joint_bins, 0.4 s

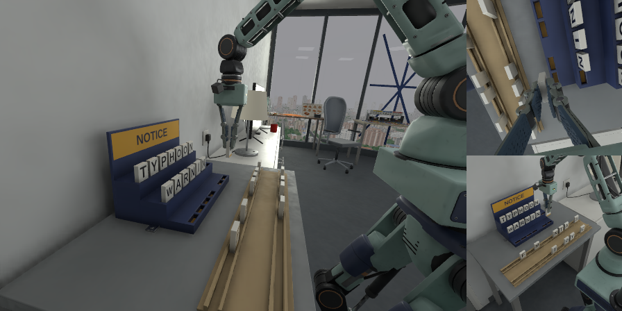R joints 3 34 -14 94 10 55 -109, 536 -115 163, -2 1 -100, 100 -2 -2, 11. Torso joints 374. Base. Camera 392 544 312, 18 -94 -28, -98 -21 6

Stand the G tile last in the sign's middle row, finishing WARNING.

142 168 132 54 129 160 128 0 128 128 128 128
